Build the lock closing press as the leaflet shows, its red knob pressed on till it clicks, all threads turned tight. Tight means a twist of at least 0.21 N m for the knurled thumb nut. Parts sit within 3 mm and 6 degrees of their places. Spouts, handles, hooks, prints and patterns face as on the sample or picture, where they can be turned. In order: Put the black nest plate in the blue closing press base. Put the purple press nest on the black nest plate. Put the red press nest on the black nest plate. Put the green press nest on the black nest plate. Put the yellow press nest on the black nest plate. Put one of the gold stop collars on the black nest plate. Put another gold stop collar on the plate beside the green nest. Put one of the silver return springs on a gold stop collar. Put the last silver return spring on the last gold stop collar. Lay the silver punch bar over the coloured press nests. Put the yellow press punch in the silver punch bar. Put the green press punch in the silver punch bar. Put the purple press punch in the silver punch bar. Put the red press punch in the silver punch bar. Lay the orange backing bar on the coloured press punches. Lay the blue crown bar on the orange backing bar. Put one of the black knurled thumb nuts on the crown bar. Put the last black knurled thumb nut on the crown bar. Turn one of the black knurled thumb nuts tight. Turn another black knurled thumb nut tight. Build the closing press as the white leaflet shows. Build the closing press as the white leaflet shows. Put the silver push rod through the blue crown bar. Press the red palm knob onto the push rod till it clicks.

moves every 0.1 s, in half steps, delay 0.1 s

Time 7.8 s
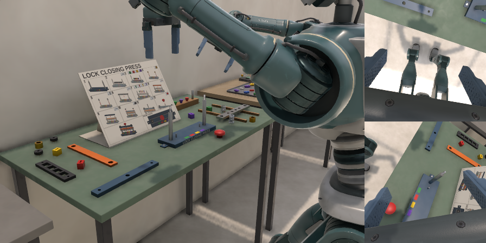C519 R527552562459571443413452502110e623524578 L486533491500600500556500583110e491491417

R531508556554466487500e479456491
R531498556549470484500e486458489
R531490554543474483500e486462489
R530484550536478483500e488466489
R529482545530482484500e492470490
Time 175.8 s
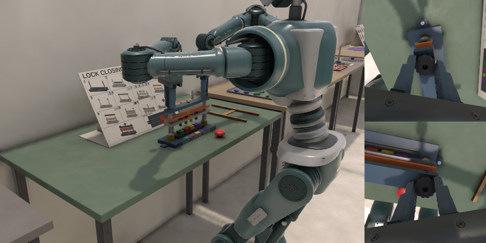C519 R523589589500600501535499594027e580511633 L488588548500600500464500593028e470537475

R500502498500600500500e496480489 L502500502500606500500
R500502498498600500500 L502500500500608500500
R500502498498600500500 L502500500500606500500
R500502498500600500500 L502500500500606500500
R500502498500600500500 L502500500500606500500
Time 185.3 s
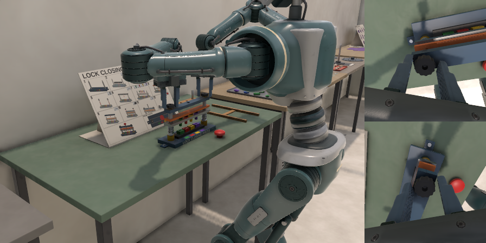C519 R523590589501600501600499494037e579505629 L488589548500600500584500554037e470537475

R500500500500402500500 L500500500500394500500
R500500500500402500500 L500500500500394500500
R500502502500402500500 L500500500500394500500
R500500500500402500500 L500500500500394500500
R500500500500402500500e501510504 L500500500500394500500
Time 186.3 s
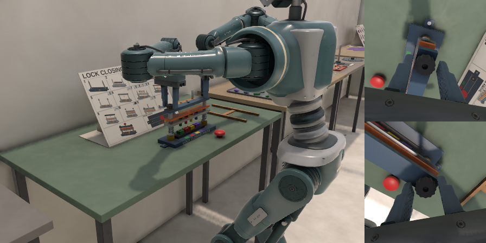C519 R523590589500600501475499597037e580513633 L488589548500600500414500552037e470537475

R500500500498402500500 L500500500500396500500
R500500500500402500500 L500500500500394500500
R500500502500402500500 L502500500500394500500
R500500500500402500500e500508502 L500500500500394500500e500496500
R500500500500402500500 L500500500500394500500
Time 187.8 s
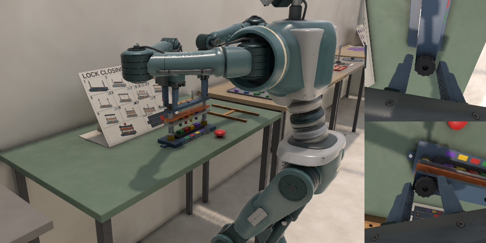C519 R523590589501600500487500401037e580523636 L489589548500600500575500434037e470537475

hold
R500500500500500500463 L500500500500500500463
hold
L500500500
hold
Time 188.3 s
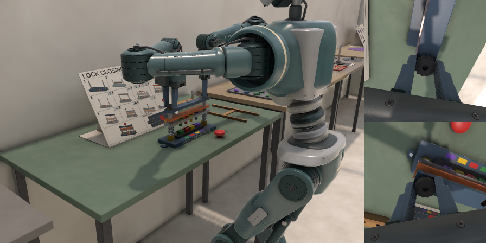C519 R523590589500600500491500400029e580523636 L489589548500600500578500438027e470537475

R500500500500508500500 L500500500500508500500
R500500500500542500500e500490498 L500500500500546500500
R500500500500580500500 L500500500500586500500
R500500500500596500500 L500500500500602500500e500494500
R500500500500598500500 L500500500500606500500
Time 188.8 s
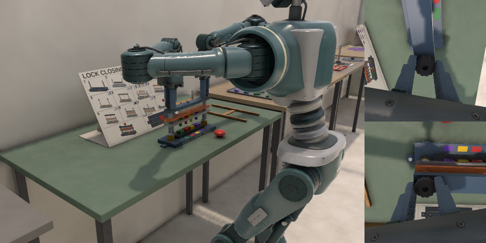C519 R523590589500600500451500413029e580522636 L489589548500600500544500410027e470537475

R500500500500598500500 L500500500500606500500
R500500500500598500500e499484496 L500500502500606500500
R500500500500598500500 L500500502500606500500
R500500500500598500500 L500500502500606500500
R500500500500598500500 L500500502500606500500
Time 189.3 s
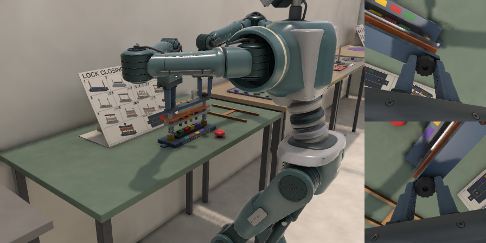C519 R523590589500600501401500488029e580519635 L489589547500600500447500415027e470537474

R500500500498598500500 L500500502500606500500e500492502
R500500500498598500500 L500500502500606500500
R500500500500598500500e499484496 L500500502498606500500
R500500500500598500500 L500500502498606500500
R500500500500598500500 L502500502500606500500
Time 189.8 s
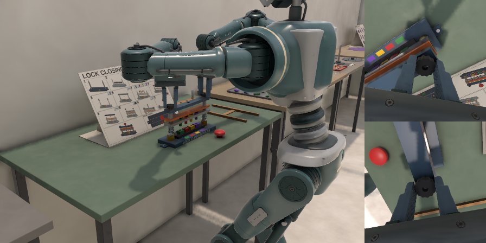C519 R523590589500600501431500573029e580516635 L488589547500600500400500500027e470536474

R500500500500598500500 L502500502500606500500
R500500500500598500500e499482494 L502500502500606500500
R500500500500598500500 L502500502500606500500
R500500500500598500500 L502500502500606500500
R500500500500598500500 L502500502498606500500
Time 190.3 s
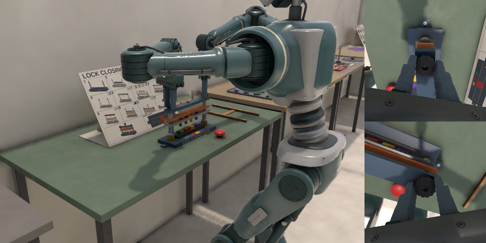C519 R523590589500600501518499598029e580513633 L488589547500600500447500585027e470537474

R500500498500598500500 L502500502498606500500e499494504
R500500498500598500500e498480491 L502500502498606500500
R500500498500598500500 L502500500498606500500
R500500498500598500500 L502500500498606500500
R500500498500598500500 L502500500498608500500
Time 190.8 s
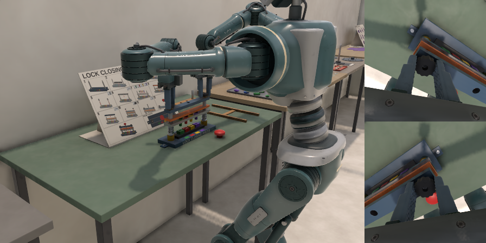C519 R523590589501600501590499543029e579508631 L488589548500600500544500590027e470536474

R500500498500596500500e498480489 L502500500500606500500
R500500498500598500500 L502500500500606500500
R500500498500598500500 L502500500500606500500
R500500498500590500500 L502500500500600500500
R500500498500556500500 L500500500500562502500
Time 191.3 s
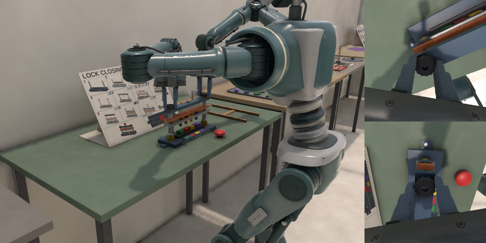C519 R523590589501600501589500454029e579503628 L488589548500600500599500511027e470537474

R498500498500520500500
hold
L500500500500500500500
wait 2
R500500498500498500510 L500500500500500500510
R500500498500498500508
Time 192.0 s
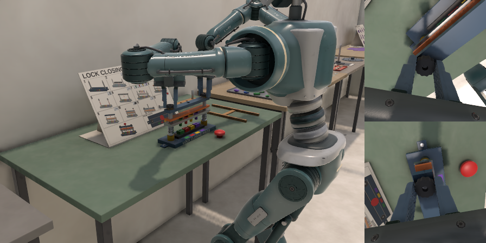C519 R523590589501600501579500439029e578502628 L488589548500600500600500493027e470537474

hold
hold
R500500500500492500500 L500500500500492500500e500494500
R500500500500458500500 L500500500500454500500e500490502
R500500500500422500500e502514509 L500500500500416500500
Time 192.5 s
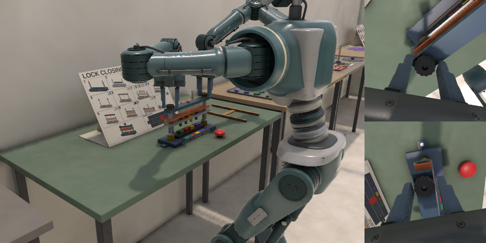C519 R523590589501600501584500445037e578502628 L488589548500600500600500500037e470537474

R500500502500406500500 L500500500500398500500
R500500502500402502500 L500500498500394500500
R500500500500402500500 L500500498500394500500
R500500500500402500500 L500500500500394500500
R500500500500402500500 L500500500500394500500
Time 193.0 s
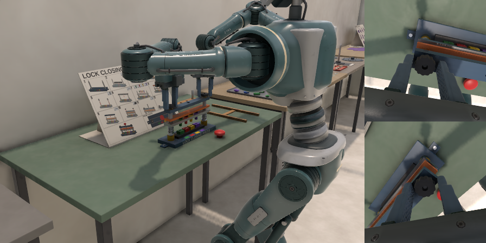C519 R523590589501600501595499532037e579507631 L488589548500600500556500583037e470536474

R500500500500402500500e501510504 L500500500500394500500
R500502500500402500500 L500500500500394500500
R500500500500402500500 L500500500500394500500
R500500502500402500500 L500500502500394500500e498494498
R500500502500402500500 L500500500500394500500
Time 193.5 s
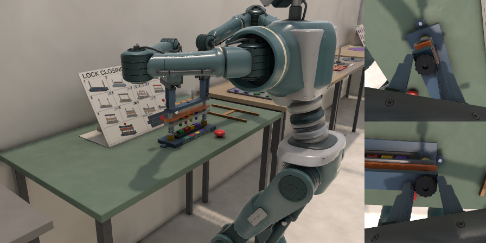C519 R523590589501600501530499595037e579512633 L489589548500600500459500591037e470537475

R500500500500402500500e503510507 L500500500500394500500
R500500500500402500500 L500500500500394500500
R500500500500402500500 L500500500500394500500
R500500500500402500500 L500500500500396500500
R500500500500402500500e503508505 L500500500500396502500
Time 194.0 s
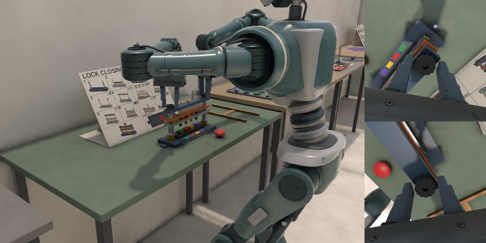C519 R523590589501600501440500580037e580516634 L488589548500600500401500514037e470537475

R500500500498402500500 L500500500500394502500
R500500500498402500500 L500500500502394500500
R500500500500402500500 L500500500502394500500
R500500500500402500500e502506502 L500500500500394500500
R500500500500402500500 L500500500500394500500e500494502
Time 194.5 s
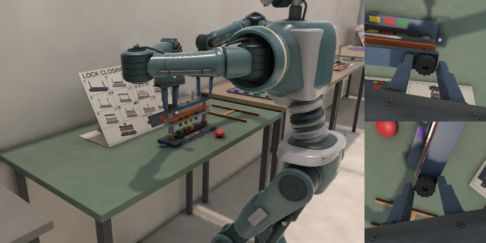C519 R523590589501600500400501499037e580519635 L488589548500600500436500423037e470537474

R500500500500402500500 L500500500500394500500
R500500500500402500500 L500500500500394500500
R500500500500402500500e500506502 L500500500500394500500
R500502500500402500500 L500500500500394500500
R500500500500402500500 L500500500500394500500
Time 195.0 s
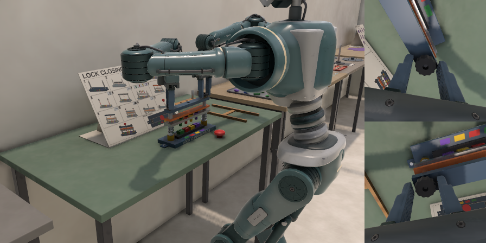C519 R523590589501600500442501419037e580521636 L488589548500600500532500405037e470537474

R500500500500408500500 L500502500500402500500
R500500502500444500500 L500500500500440500500
R500500500500482500500 L500500500500480500500
R500500500
R500500500500500500463 L500500500500500500463
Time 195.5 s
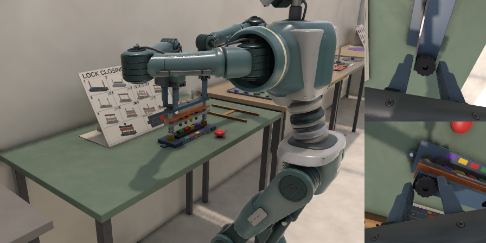C519 R523590589501600501491501400037e580523636 L488589548500600500578500438037e470537475

R500500500
hold
hold
R500500500500506500500 L500500500500508500500
R500500500500540500500e500488498 L500500500500544500500
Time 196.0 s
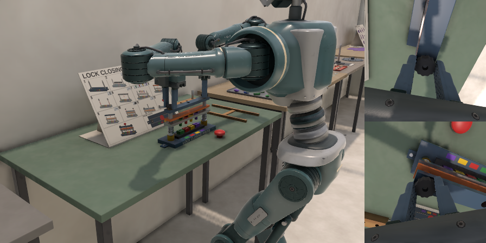C519 R523590589501600500491501400028e580523636 L488589548500600500578500437028e470537475

R500500500500578500500 L500500500500584500500
R500500500500594500500 L500500500500600500500e500494500
R500500500500594500500 L500500500500604500500
R500500500500594500500 L500500500500604500500
R500500500500596500500 L500500502500604500500
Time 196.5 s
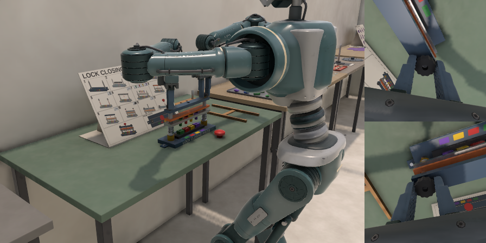C519 R523590589501600500425501433028e580521636 L488589548500600500507500400028e470537474

R500500500500596500500 L500500502500604500500
R500500500500594500500e499486496 L500500502500604500500
R500500500500594500500 L500500502500604500500
R500500500500596500500 L500500502500604500500e500492502
R500500500500596500500 L500500502500604500500
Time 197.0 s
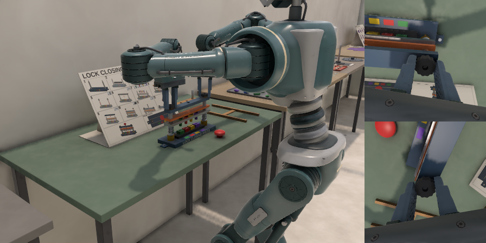C519 R523590589500600500402500518028e580519635 L488589547500600500420500440028e470538474

R500500500500596500500 L500500502500604500500
R500500500500594500500e497484495 L500500502500604500500
R500500500500594500500 L500500502500606500500
R500500500500596500500 L502500502500606500500
R500500500500596500500 L502500502500604500500
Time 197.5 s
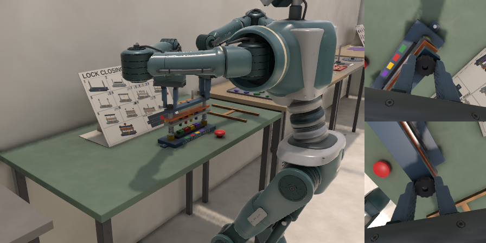C519 R523590589500600501455500589028e580516634 L488589547500600500406500535028e470537474

R500500500500596500500 L502500502500604500500
R500500500500596500500e498482491 L502500502500604500500
R500500500500594500500 L502500502500604500500
R500500500500594500500 L502500502500604500500e500494502
R500500500500596500500 L502500502500604500500
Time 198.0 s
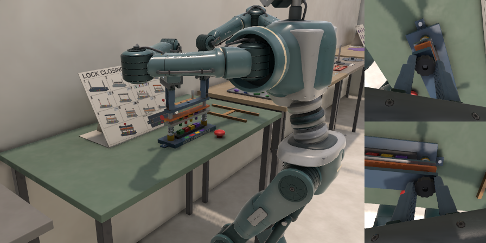C519 R523590589500600501543499590028e580512633 L488589548500600500478500598028e470537475

R500500498500596500500 L502500500500606500500
R500500498500596500500 L502500500500606500500
R500500500500588500500e498482491 L500500502500596500500
R500500500498556500500 L500500502500560500500
L500500502500524500500
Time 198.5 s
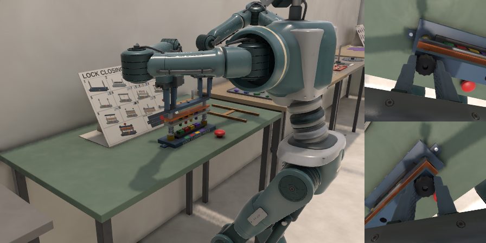C519 R523590589500600501596499529027e579508631 L488589547500600500564500577027e470537474

hold
hold
R500500500500532500500
R500500500500556500500
R500502500500542500500
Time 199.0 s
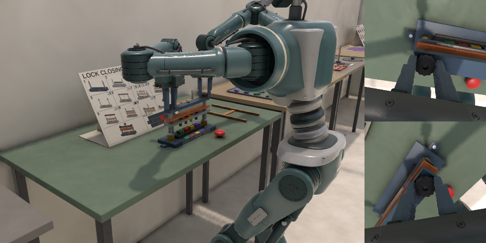C519 R523590589500600501599499511027e579507631 L488589548500600500567500574027e470537474

hold
hold
R500500500500506500510 L500500502500502500510
hold
hold
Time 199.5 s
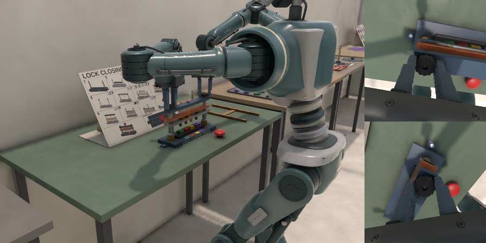C519 R523590589501600501600499500033e579506630 L488589548500600500568500574032e470537475

hold
R500500500
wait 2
R499480506 L498480498500502500500
R499462514502496498495 L492460490500506500527
R497470540506492499500 L475466474500514500500
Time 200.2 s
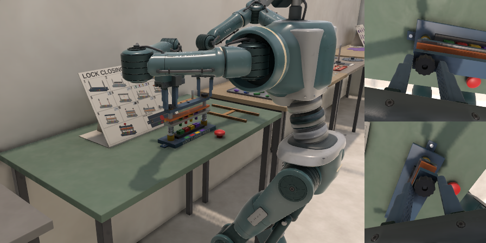C519 R523589589501600501600499498037e580506630 L488588548500600500568500573037e470536475

R493490568510486500500 L454482457500524500500
R492504592514482501500 L440494446500530500500
R490512604516480501500 L435498441500534500500
R491514607518480502500e522506513 L437500441498534500500
R489514606518480502500 L441502444498532500500e518496447
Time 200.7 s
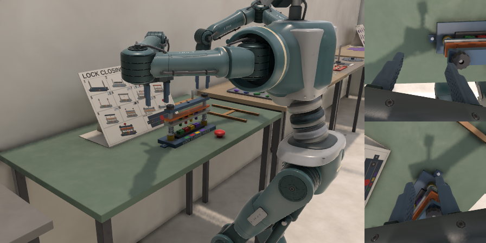C519 R521586609499599511599499512032e586506634 L476583536500600500583500555064e472535460

R489512608518480504500 L451502454500526500500e515492460
R489512608517478506500 L466500470500518500500
R489514608517478506500 L483500484500510500500
R489514606517480506500
R489512606517480506500
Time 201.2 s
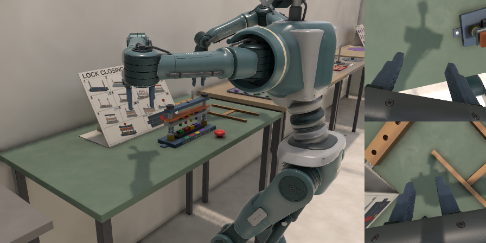C519 R518589639492596526595499532032e592510638 L464583525500600500593500536064e476534451

R487512606517480508500e520534519
R487512606515480507500e520538519
R487512606515480507500
R488516602516480510500
R488522592514480509500
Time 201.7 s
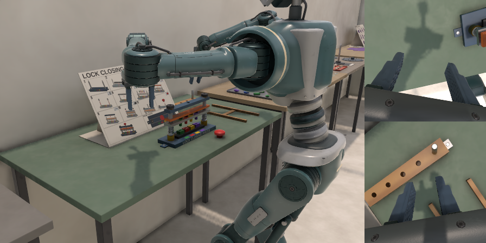C519 R515593669481591537587498550032e596518642 L464583525500600500593500536064e476534450

R491528568509486506500
R493530540505492505500
R495520515
hold
hold
